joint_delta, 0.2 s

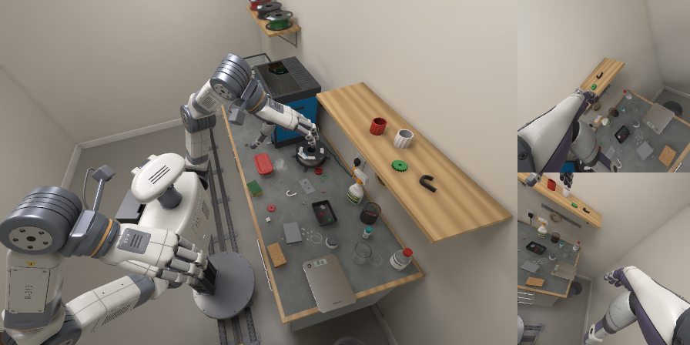R joints 20 142 42 80 138 -108 25, 245 -294 726, 0 0 -100, 100 0 0, 96, tips 15 -12 123, 21 106 124, 4 106 125, -13 107 122, -28 104 102. L joints 163 -4 -127 37 140 -99 34, 464 4 735, 0 0 -100, -100 -1 0, 96, tips 15 32 111, 21 -125 111, 4 -125 112, -13 -126 109, -29 -120 88. Torso joints 749. Base. Camera 472 -446 1176, -12 63 -76, 99 6 -11

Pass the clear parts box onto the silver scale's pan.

R499499499498499500498500 L490600556659414563557500t500497502i500503502m500501500r500500500l500499500
